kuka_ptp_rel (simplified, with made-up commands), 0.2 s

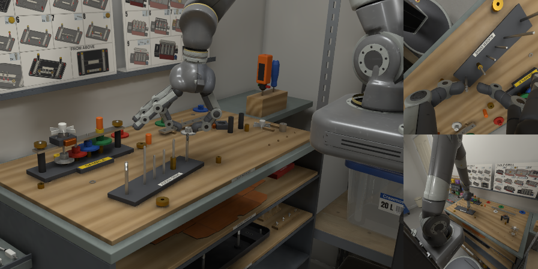R joints 14 23 36 125 -31 39 -16, 484 147 1004, 7 5 -100, 73 68 9, 23, tips 0 -24 158, 30 125 157, 0 22 160, -30 125 157. Torso joints 835. Base. Camera -183 1071 1375, 53 -79 -32, -82 -57 4

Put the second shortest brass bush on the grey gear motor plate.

PTP_REL {A1 0.83, A2 -2.68, A3 -5.10, A4 5.17, A5 3.12, A6 -5.31, A7 11.67}
GRIP(23.1)
